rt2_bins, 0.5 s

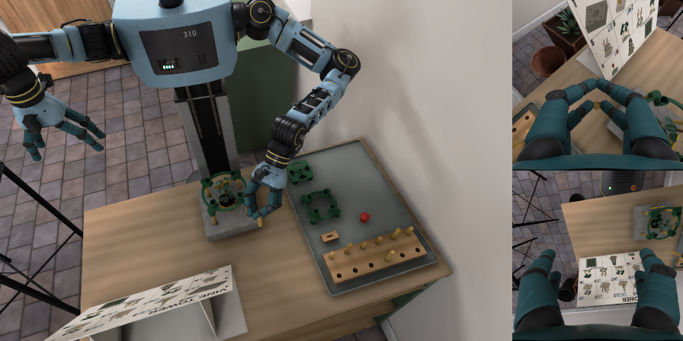R 443 -250 446, 0 0 -100, 0 100 0, 112, tips 19 -66 131, 19 66 131, -19 66 131, -19 -66 131. L 563 134 224, 53 -48 -70, -68 -74 0, 0, tips 19 5 131, 19 -8 131, -19 -13 131, -19 11 131. Base. Camera 960 114 951, -59 4 -81, 16 99 -6

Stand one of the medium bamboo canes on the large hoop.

0 128 128 128 128 128 128 0 128 128 128 128 128 128 128 128 128 128 128 128 77 58 149 128 128 77 255 128 128 128 128 128 128 128 128 128 128 128 128 128 128 128
